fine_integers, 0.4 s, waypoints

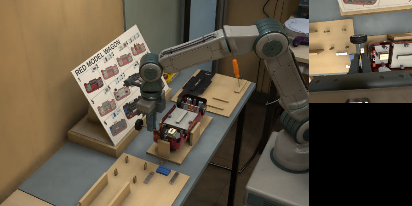R 491 283 146, 1 1 -100, 1 -100 -1, 7. Camera -48 1219 983, 40 -72 -57, -88 -48 -2
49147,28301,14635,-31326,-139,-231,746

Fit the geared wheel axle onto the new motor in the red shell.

46163,21307,14607,-31361,-148,-162,0
